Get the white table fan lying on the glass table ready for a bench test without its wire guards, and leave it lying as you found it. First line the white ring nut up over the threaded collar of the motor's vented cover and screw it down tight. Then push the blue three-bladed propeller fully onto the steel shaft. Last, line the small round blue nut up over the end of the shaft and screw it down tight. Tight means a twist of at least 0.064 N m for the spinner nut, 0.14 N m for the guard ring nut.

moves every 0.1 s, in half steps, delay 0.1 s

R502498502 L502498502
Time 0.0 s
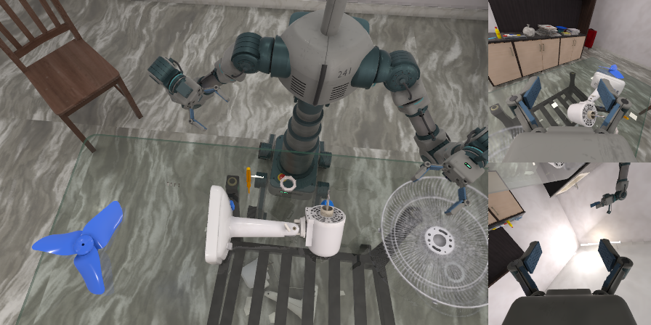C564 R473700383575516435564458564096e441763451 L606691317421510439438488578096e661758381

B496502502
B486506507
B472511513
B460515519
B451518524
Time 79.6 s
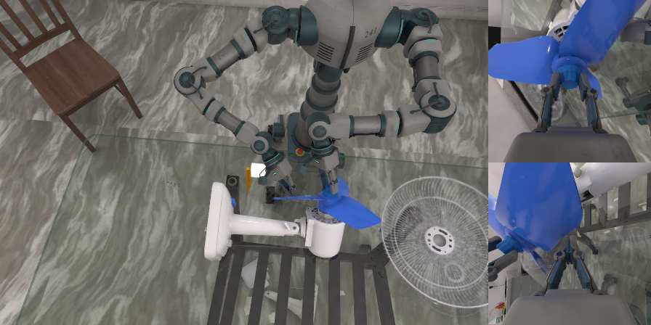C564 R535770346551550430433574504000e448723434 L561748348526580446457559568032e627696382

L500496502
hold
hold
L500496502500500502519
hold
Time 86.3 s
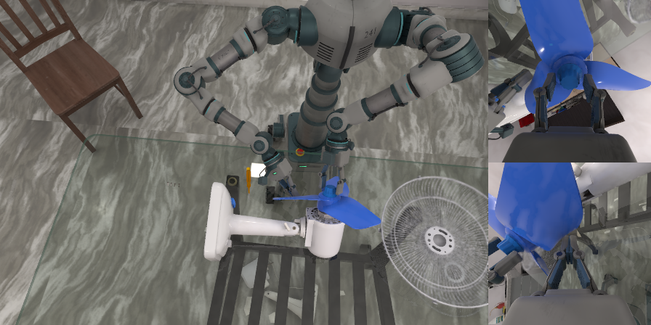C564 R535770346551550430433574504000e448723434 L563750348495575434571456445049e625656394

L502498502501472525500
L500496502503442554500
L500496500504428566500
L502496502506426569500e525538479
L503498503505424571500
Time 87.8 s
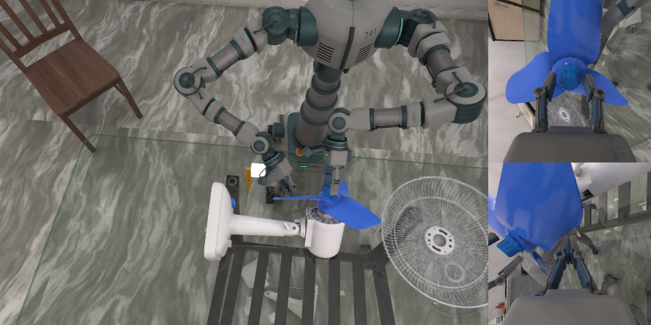C564 R535771346551550430433574504000e448723434 L562750348494574433478565573049e642685383

L504498501503424570500
L502498502503424570500
L502498502503424570500e504552499
L502498502504424568500
L502498502505422571500
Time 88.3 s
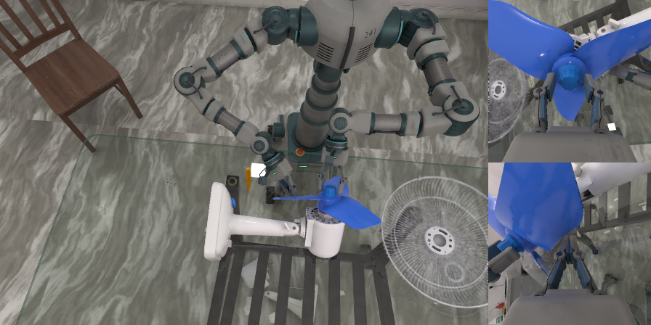C564 R535770346551550430433574504000e448723434 L562749348495573432407520530049e645700381

L502500502505422571500
L504498501504426568500
L503498503501450545500
L502498502501480516460
L500496502499496504460
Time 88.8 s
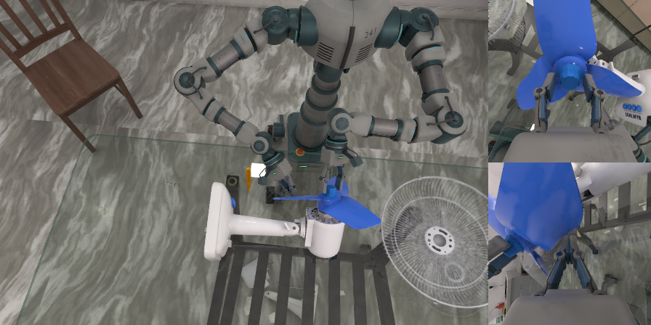C564 R535770346551550430433574504000e448723434 L562750348495574433410468471046e644715383

L502496502498500500460
L502498502498502500467
L502498502500504498500
L502496502499528475500
L502496502497558448500
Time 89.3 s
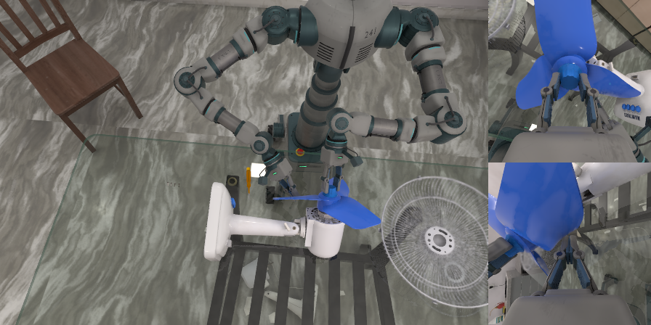C564 R535770346551550430433574504000e448723434 L562750348495574433408471474032e644715383

L502496502496572434500e497440493
L502496502494576431500
L500496502494576431500
L500496502494576431500
L500496502494578431500
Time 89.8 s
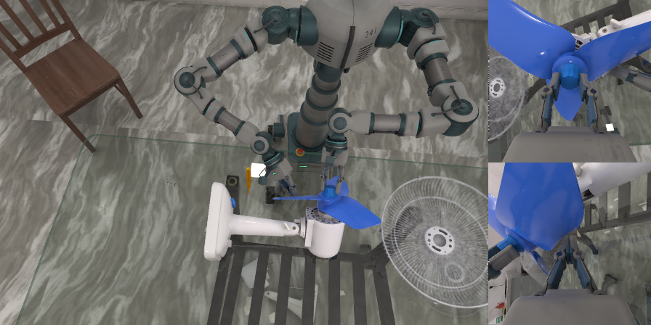C564 R535770346551550430433574504000e448723434 L562750348495573432414532540032e644701381

L500496502495578429500e487440503
L500496502495578429500
L500496502497578430500
L500496502497578430500
L500496502494576431500
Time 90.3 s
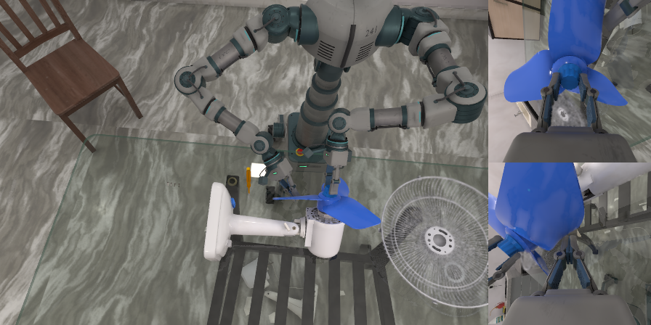C564 R536771346551550430433574504000e449722434 L562750348495574433506568573032e641682383

L500496502495576429500
L500496502496576432500
L500496502495578429500
L500496502495578429500
L500496502495576429500
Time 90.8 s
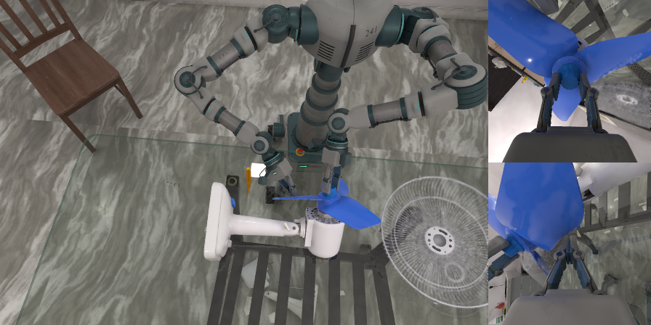C564 R535770346551550430433574504000e449722434 L563750348495574433581542540032e637673385

L501496504495576429500e469458520
L501496504494576431500
L502496502495578429500
L502494502495578429500
L502494502494576433500
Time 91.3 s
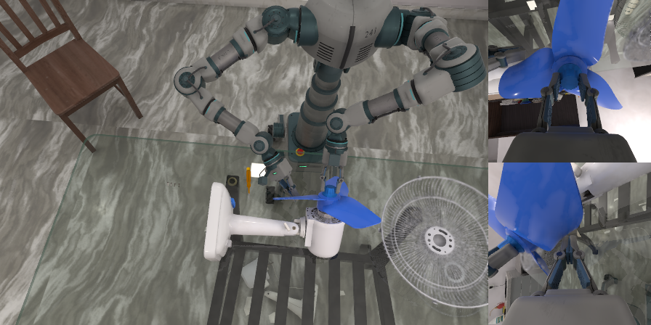C564 R535770346551550430433574504000e448723434 L562750348496575434589473463032e627659392

L502494502496552454500
hold
L502494502498504498500
hold
L502494502500500502517
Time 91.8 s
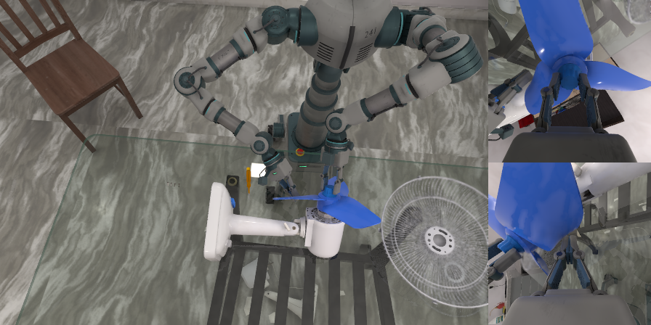C564 R535771346551550430433574504000e449723434 L562750348496574433571455445032e625657394

hold
L503496503
hold
L503500503500498502500
L502498502501474525500e503510495
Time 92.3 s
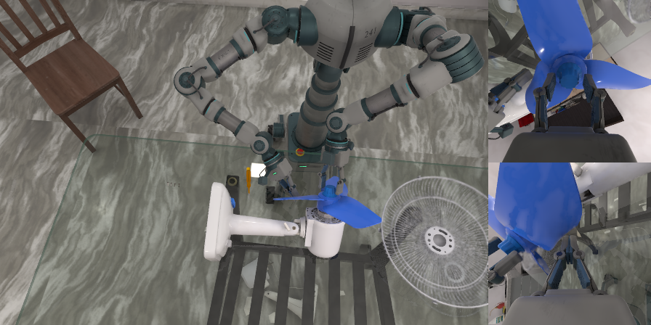C564 R535770346551550430433574504000e449723434 L562750348495574433571456446049e625657394

L502496502503444552500
L504498501506428567500
L504498501505424571500
L504498501505422571500
L502498502505424571500
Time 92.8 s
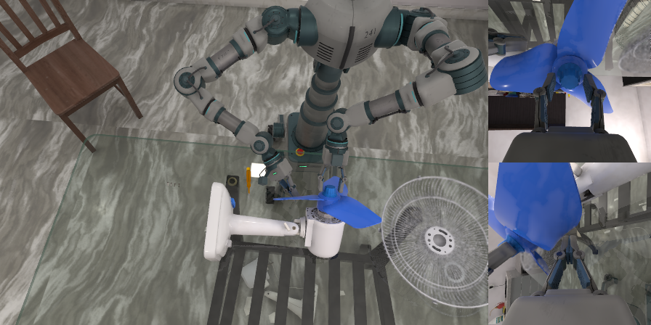C564 R535770346551550430433574504000e449723434 L563750348495575433599511504049e633665389

L502498502503424570500e518540483
L502496502503424570500
L502496502505424571500
L502498500505424571500
L502498500503424570500
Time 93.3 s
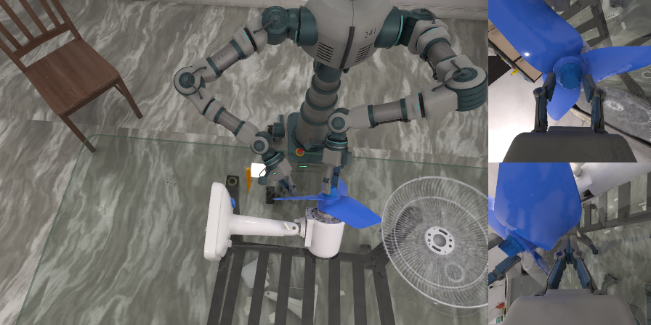C564 R535770346551550430433574504000e448723434 L562750348494574433545562565049e639677384

L502498502504424568500
L502498502505424571500e512550490
L502498502505424571500
L502498502503424570500
L503498503503424570500
